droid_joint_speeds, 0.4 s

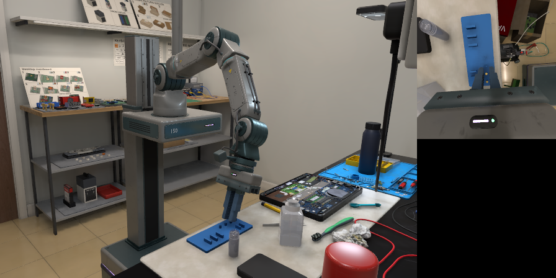R joints 9 67 -16 73 -8 35 -99, 655 -271 31, 2 -34 -94, -100 -1 -2, 12. Torso joints 555. Base. Camera 1150 -848 409, -69 69 -23, 70 71 2

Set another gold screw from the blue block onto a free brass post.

[0.00, 0.00, 0.00, -0.01, 0.00, 0.01, 0.00, 0.89, 0.000, 0.000, 0.000, 0.000]
